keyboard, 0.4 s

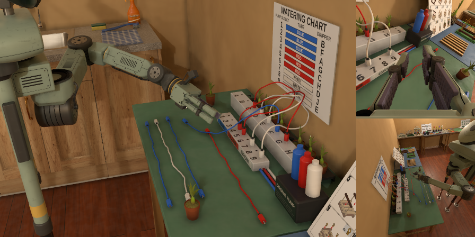R 73 549 1146, 67 33 -67, -61 -28 -74, 24. Base. Camera 720, -3 44 90, 100 6 0

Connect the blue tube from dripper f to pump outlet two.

> a58 r55 w18 i7 e11 j10
